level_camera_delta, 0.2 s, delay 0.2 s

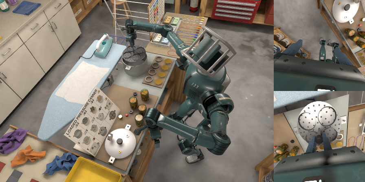R -158 1122 1351, 0 100 1, 39 -1 92, 22. L -15 986 444, 0 100 0, -23 0 97, 110. Base. Camera 1409, -9 79 60, 99 11 0

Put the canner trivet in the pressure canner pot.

R499538499500500500491 L500500500 B500500500
